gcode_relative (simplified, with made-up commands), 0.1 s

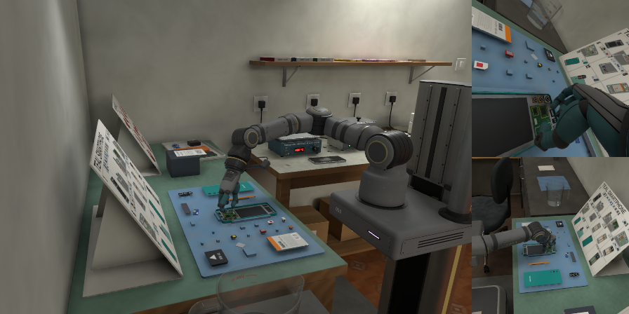R 525 -80 21, 2 0 -100, 76 65 2, 17, tips 14 18 91, 14 60 92, 6 37 62. Base. Camera 804 749 452, -32 -90 -30, -94 33 1

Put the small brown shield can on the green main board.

G91 G1 X-7.0 Y7.7 Z6.1 A0.0 B0.0 C2.5 S12.0
M100 (thumb) 0.3 1.3 0.5
M100 (index) 0.0 -2.1 0.0
